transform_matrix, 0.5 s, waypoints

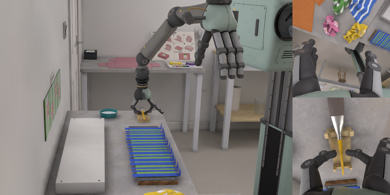R 242 -698 23, -5 1 -100, -95 31 5, 21, tips 0 -20 129, 23 99 133, 0 18 131, -23 103 129. L 548 422 528, 0 0 -100, 0 -100 0, 126, tips 0 76 145, 23 -74 147, 0 -74 147, -23 -74 147. Base. Camera 1093 1246 720, -39 -88 -27, -92 40 3
right matrix: -0.307 -0.951 -0.047 0.242 -0.952 0.307 0.012 -0.698 0.003 0.048 -0.999 0.023; gripper: 0.021; thumb: 0.000 -0.020 0.129; index: 0.023 0.099 0.133; middle: 0.000 0.018 0.131; ring: -0.023 0.103 0.129
left matrix: 1.000 -0.002 -0.001 0.548 -0.002 -1.000 0.000 0.422 -0.001 0.000 -1.000 0.528; gripper: 0.126; thumb: 0.000 0.076 0.145; index: 0.023 -0.074 0.147; middle: 0.000 -0.074 0.147; ring: -0.023 -0.074 0.147
base: 0.000 0.000 0.000

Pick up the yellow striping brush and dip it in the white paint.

right matrix: -0.299 -0.953 -0.043 0.242 -0.954 0.299 0.008 -0.697 0.005 0.044 -0.999 0.020; thumb: 0.000 -0.021 0.129; index: 0.023 0.102 0.129; middle: 0.000 0.018 0.130; ring: -0.023 0.102 0.129
left matrix: 1.000 -0.002 0.000 0.547 -0.002 -1.000 -0.001 0.422 0.000 0.001 -1.000 0.528
